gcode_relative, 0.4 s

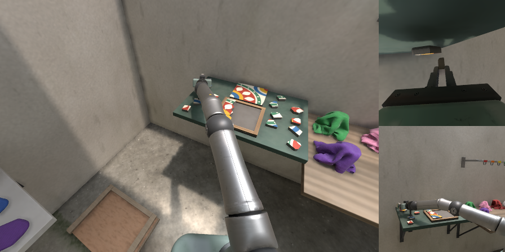R 978 116 61, 97 -4 -25, 4 100 0, 15. Camera 15 154 560, 72 4 -70, 5 -100 0

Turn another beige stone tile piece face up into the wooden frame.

G91 G1 X-17.6 Y19.8 Z-1.8 A0.0 B0.5 C-8.2 S7.1
